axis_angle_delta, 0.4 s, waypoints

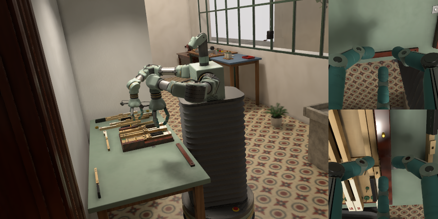R 530 -117 116, 8 1 -100, -42 -91 -4, 32, tips 0 -24 146, 20 12 146, -21 13 147. L 370 332 221, 0 0 -100, 52 -85 0, 31, tips 0 24 147, 20 -12 147, -21 -12 147. Base. Camera 395 1760 771, -4 -95 -31, -99 8 -12

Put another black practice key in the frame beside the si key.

right position: -0.4 -4.1 0.2; rotation: 0.00 0.03 -1.00 40.4; gripper: 3.3; thumb: 0.0 0.1 0.0; index: 0.0 0.0 0.0; middle: 0.0 0.0 0.0
left position: 0.0 0.0 0.0; thumb: 0.0 0.0 0.0; index: 0.0 0.0 0.0; middle: 0.0 0.0 0.0
base: 0.0 0.0 0.0
